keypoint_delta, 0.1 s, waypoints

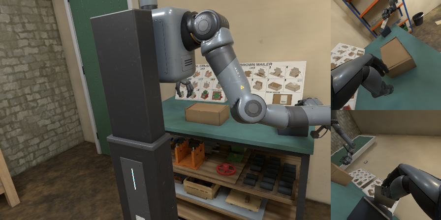R 527 350 892, -12 47 87, -8 -88 47, 0, tips 17 40 123, 24 53 125, 6 53 125, -13 51 121. L 84 348 1364, 0 100 0, -90 0 43, 36, tips 17 -20 123, 26 -73 125, 6 -73 125, -15 -74 121. Base. Camera 482, -3 30 95, 99 10 0

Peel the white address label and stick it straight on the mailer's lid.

R498474496500499501500499501t501506498i499496498m500499499r500500500 L500501500503499499496499503t500500501i500500500m500499500r500500500
